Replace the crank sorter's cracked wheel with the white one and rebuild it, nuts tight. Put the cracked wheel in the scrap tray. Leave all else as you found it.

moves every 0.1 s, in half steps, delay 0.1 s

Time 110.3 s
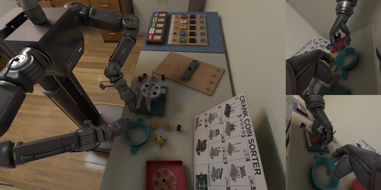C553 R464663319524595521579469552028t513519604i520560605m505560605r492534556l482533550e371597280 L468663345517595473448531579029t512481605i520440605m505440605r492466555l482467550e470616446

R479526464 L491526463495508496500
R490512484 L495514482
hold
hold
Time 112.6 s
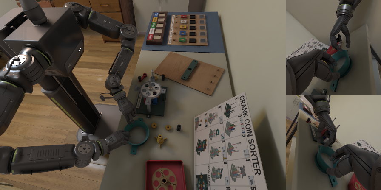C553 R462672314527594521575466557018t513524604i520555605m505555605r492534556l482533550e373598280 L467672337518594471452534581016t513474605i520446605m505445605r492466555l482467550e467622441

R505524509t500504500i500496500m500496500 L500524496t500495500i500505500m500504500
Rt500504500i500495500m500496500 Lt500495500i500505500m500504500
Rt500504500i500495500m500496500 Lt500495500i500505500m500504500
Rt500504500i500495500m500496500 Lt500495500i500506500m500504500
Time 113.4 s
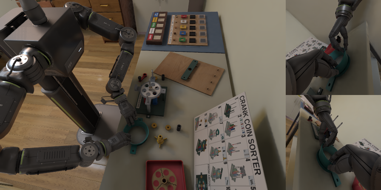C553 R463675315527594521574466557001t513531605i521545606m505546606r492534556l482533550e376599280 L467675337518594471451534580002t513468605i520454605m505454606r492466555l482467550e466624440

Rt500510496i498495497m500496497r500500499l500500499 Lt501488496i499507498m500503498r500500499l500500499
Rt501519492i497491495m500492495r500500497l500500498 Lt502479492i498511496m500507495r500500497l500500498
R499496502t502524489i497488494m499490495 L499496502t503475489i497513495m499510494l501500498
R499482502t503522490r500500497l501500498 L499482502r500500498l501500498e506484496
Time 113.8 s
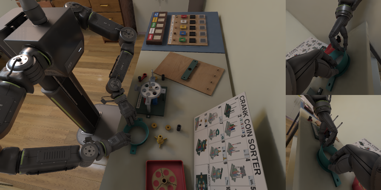C553 R463675315527594521575466557000t513533604i520544605m505545604r492534553l482533549e376599280 L467675336518594471451534580000t513466604i521455606m506454605r492466553l482467548e466624440

R498464504l501500498 L499466502t502477489r500500498l501500498e510474498
R498442504r500500498 L498444504i495513494r500500498l500500498e516460499
R501424507t503523489m501492496r500500498l500500498 L501426507r500500498l500500498e520450505
R504410515 L504410515
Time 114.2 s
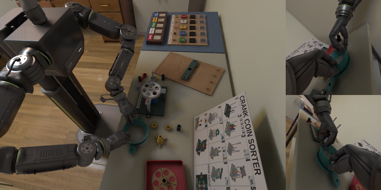C553 R463668315527594521574466557000t513533604i521544605m504544604r492533551l483533546e372598280 L467668337518594471451534580000t513466604i522455606m505454605r492466551l482467546e468619440

R507398523r500500498l500500498 L507400523r500500498l500500498
R510392531 L510394531
R510388536 L510388536e523428535
R513386539r499501499l500501499 L511386538t504476489r500499499l500499499e522420539
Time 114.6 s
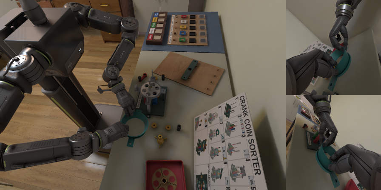C553 R465652319527594521574466557000t513533604i522544605m505544604r492533549l482533545e368596281 L469653341518594471451534580000t512466604i522456605m505455604r492466549l482467544e472609445

R512386541 L511386538e518418537
R515388544 L515388543e515422544
R517394552 L517394550r499499499l500499499e512428550
R523408568i495488494r500501499l500501499e521492497 L523406564e508436568
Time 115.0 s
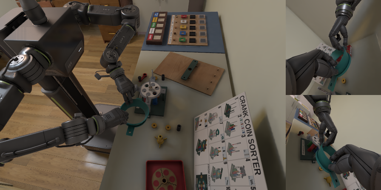C553 R467635325527594521575466557000t513533604i522544605m505544604r491534548l482534544e368595281 L471635347518594471451534580000t512466605i522456605m505455604r492465548l482466543e474597451

R529426584 L528424582e504446586
R534444598 L535442596
R539458606 L538458604
R541470610 L540470609
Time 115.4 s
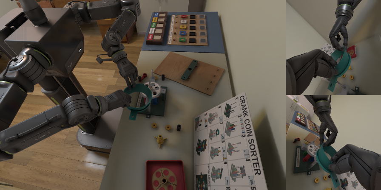C553 R472625338527594521575466557000t512533604i517543605m505544604r492535547l482535543e379593280 L477625360518594471451534580000t512466605i522456605m505455604r491465547l482465543e475590466

R541478612 L541478612
R540482613t505522489i500489495r500501499 L541484612e472484617
R540486613 L541488612
R535498605 L537498601
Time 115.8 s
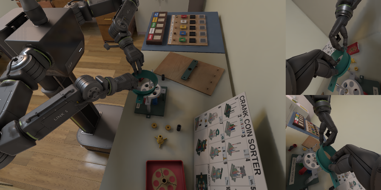C553 R479622355527594521575466557000t513533604i522543605m505544604r492536547l482535543e395591282 L483622377518594471451534580000t512466605i521456605m505455604r491465547l482465543e471588484

R531512590 L532512588t505476488m499508496r500499499
R520534562 L520536560
R510550536 L513552535
R501552516 L504552515
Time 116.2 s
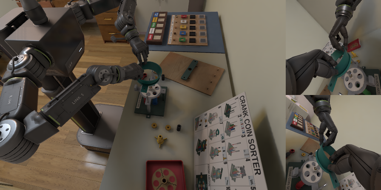C553 R483626366527594521575466557000t514532604i523542605m505543604r492536547l482535543e407591285 L488626388518594471451534580000t512466604i521456605m504455604r491464547l482465542e467590495

R499540506 L500540504
R496524503 L497524501
R497512501500498500500
hold
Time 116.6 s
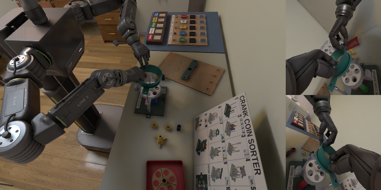C553 R484631367527594521574466557000t514532604i523542605m505543604r492536547l482535543e408594286 L488631389518594471451534580000t512466604i521456605m504455604r491464547l482465542e466594496

hold
Ri494489494m500494496
hold
R497500501
hold
L498502499
R497504501500500496500 L498506499500498496500
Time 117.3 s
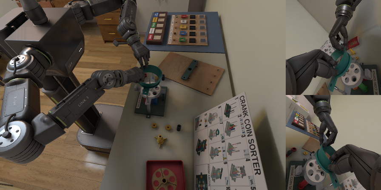C553 R484631367527594521574466558000t514532604i522543604m506543604r492536547l482535543e408594286 L488631389518594471451534580000t512466604i521456605m504455604r491464547l482465542e466594496

R496510498500498491500 L496510498500498491500
R497516496500496485500t504523489m499494497 L495516497500496485500
R495520496500496482500 L493518497500496482500t506475488i495513494m501507497
R496524498500496485500 L495522496
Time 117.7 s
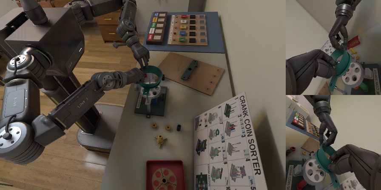C553 R484633367533592522571461559000t514533604i522543605m506544604r492536547l482535543e407596285 L488633389525593472452537579000t512466604i521456605m504455604r491464547l482465542e467596495

R496530498 L495528497e502524492
R497540501 L496540498500500496500e501526494
R497550501 L496552498e500530496
R497562501 L498562499
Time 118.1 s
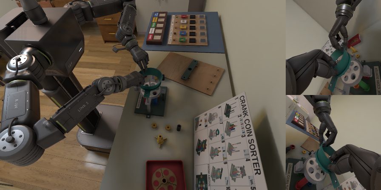C553 R484638366536591522569458559000t514532604i522543604m506544604r492536547l482535543e406600285 L488638389528592472452539579000t512466604i520456605m505455604r491464547l482465542e467600495

R496568500 L498568499
R496562500 L496562498
R496550500 L496550498
R496536500 L496536498
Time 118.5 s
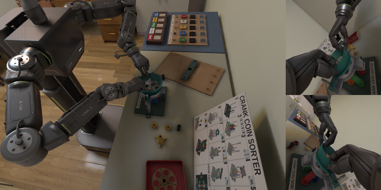C553 R484648366536591522569458559000t514532604i522543604m506544604r492536547l482535543e406605285 L488648388528592472452539579000t512466604i520456605m505455604r491464547l482465542e466607494

R497526501t505524489i495488494 L498526499
L498518499
R497508501 L498510499t507475488i497512495
hold
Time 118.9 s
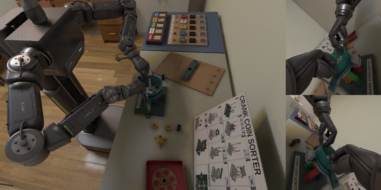C553 R484651366536591522569458559000t514532604i523542604m506543604r492536547l482535543e406607286 L487651389528592472453539579000t512466604i519456605m505455604r491464547l482465542e465609494

L498502499
hold
Ri493487494
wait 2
Rt503513496i497494497m499497499 L498500499t503487495i500506497m499504498
R497498501t501500500i501500500m500499500 Lt499500500i500501500m500501500
Rt500499500i501501500m500501500 Lt500501500i499499500m500499500
Rt501499499i501502499m500502499 L498498499t501501500i499499500m500498500
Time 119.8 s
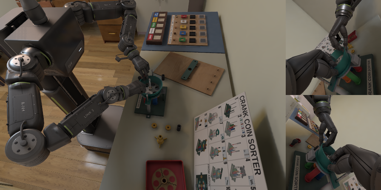C553 R484651367536591522569458559001t514530605i522543605m506544605r492536547l482535543e406607286 L487651388528592472453539579000t511468605i519456606m505455605r491464547l482465542e465609494

R498488499t501499499i501502499m500503499 L498490499t501501500i500498500m500497500
R498474499t501499500i501503500m500503500 L499478502t501502500i500497500m500497500
R502454496499502502500t500492500i501510501m500509501r500500502l500499503 L501460503t501508499i500490500m500492500r500501503l500501503
R509438491499504502500t499487500i499515501m500514501r500499503 L504448506t501512500i501486500m500487501
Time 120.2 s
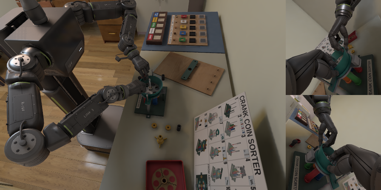C553 R484649366536591522569458559007t514528604i523546604m506547604r492536547l482535543e406605286 L487649388528592472453539579006t512471605i518453606m505451605r491464547l482465543e466608494

R522430482497510505500t499484500i500517500m500518501r500498506l501498503 L508452511501494503500t501516500i501483500m500483501r500502506l501501505
R533432471498516510500t499489500i498513500r500499503l501499504 L515462516503488508500t500513500i501487500r500500503l501501503e504462500
R537446469497518512500i498508500r500500502 L522474524506480511500i501492500r500500503
R537462469499518513500i498503500r500500502 L530480530507476514500t500503500l500500501
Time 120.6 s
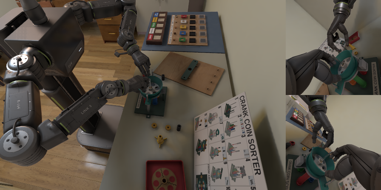C553 R487639363534592519573461556041t513512604i522565605m506566605r492534552l482533548e407599285 L489642390527592473449537578040t512487605i519435606m505434606r491465552l482467547e466602495

R536480470497518512500l500500502 L532484530507476514500r500500502l500500501
R538490467497520512500r500500502 L530488530506478511500l500500501
R544496463497522512500r500500502 L530490530507478512500l500500501
R545502459498522514500 L531492532507476514500r500501501l500500501
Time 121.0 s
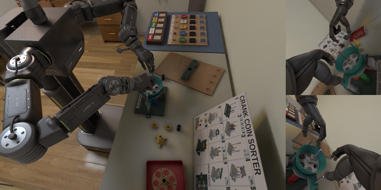C553 R493636358529594515581467548044t513511604i520567605m506567605r492534554l482533550e410596286 L494640394523595480437531572043t512489605i520433606m505433606r492465554l482467549e466599496

R543510465497520512500 L532496530507476514500
R538522467497520512500 L528502529506478511500
R546542462496524514500 L526516525507482510500l501500501
R559564448496530518500e541510521 L524532524507482510500
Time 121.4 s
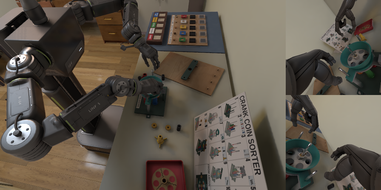C553 R500638352524597511588474539044t513511604i520567605m506567605r492534555l482533550e414596288 L499640399518597486427523564043t513489605i520433606m505433606r492466555l482467549e466597496

R574582437494534522500 L532558530507476514500e503514495
R584592429493538523500 L543580540509468518500
R588596426493540523500 L552596549510464520500
R586598425493542523500 L555606552511462523500
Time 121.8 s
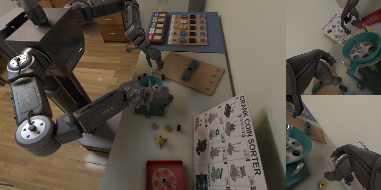C553 R511650342513599505596486523044t513511604i520567605m506567605r492534555l482533550e423598294 L504649404512599492417515554043t513489605i520433606m505433606r492466555l482467550e467600495

R576588432494538522500 L548596549510464520500
R564574444494532517500 L540580541509470518500
R545552459496524514500 L527556528508478511500
R528534473 L516534518504486506500
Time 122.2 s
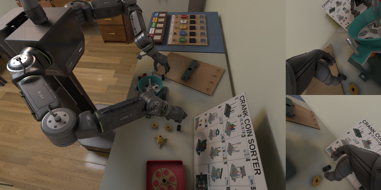C553 R523664332502600501600498504044t513511604i520567605m506567605r492534555l482533550e432603302 L512664411502600498408502539043t513489605i520433606m505433606r492466555l482467550e467605492

R513516486498508504500 L507516510
hold
hold
hold
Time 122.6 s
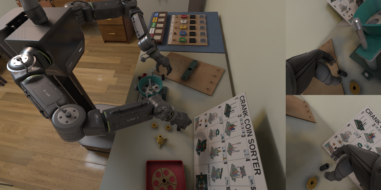C553 R526667329499600500600501499044t513511604i520567605m506567605r492534555l482533550e434604304 L514667413500600499406500535043t513489605i520433606m505433606r492466555l482467550e467606492

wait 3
R498500499 L498498499
hold
hold
R497498501
hold
hold
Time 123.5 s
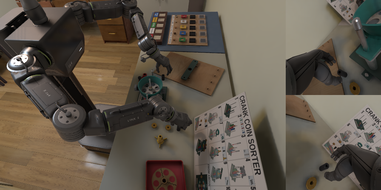C553 R526667329499600500600501499044t513511604i520567605m506567605r492534555l482533550e434604304 L514667413500600499406500535043t513489605i520433606m505433606r492466555l482467550e467607492

R496508503t500506500i499495500m499495500 L497510501502500501500t500494500i500506500m500506500e503500493
R498520504t500511500i499489500m499489500 L497522501t500489500i500512500m500512500e503502495
R498532504498498499500t500512500i500488500m500488500 L496532503t500488500i500513500m500513500
R500536504t500511500i500489500m500489500 L497536501t500491500i500507500m500506500
R498530504t500503500i500495500m500495500 L496532503t500494499i500504499m500504499l500500499
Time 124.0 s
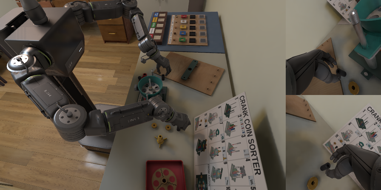C553 R526671329499600500600501500021t513522605i520556605m505556605r492534555l482533550e434606305 L514671413499600500406499535020t513478605i520445606m505445606r492466555l482467550e467607491

R498520504t500503500i500497500m500497500 L497522501t500499500i500504500m500503500l500501500
R496512503t499500500i500499500 L497512501t500499500i500502500m500501500l500501500
Rt500507498i499497499m500496499r500500499l500500499 Lt501492498i500504499m500504499r500500499l500500499
Rt501515495i499493498m500493497r500500497l500500498 Lt502484494i499507497m500507496r500500497l501500498
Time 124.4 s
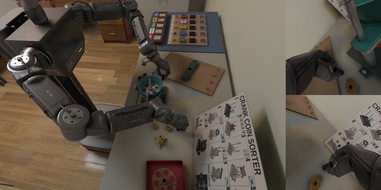C553 R526674329500600499600500500015t513524605i520552605m505552605r492534555l482533550e434608305 L513674413499600500406499535015t513475605i520448606m505447606r492466555l482468550e467609490

Rt502519493i499491497m500492496l501500498 Lt502481493i499508497m500508496
Rt502517494r500500498l501500498 Lt501483494r500500498l501500498
Rt502517494i498491497m499491496r500500498l501500498 Lt501483494i498509497m499509497r500500498l501500498
Rr500500498l500500498 Lr500500498l500500498
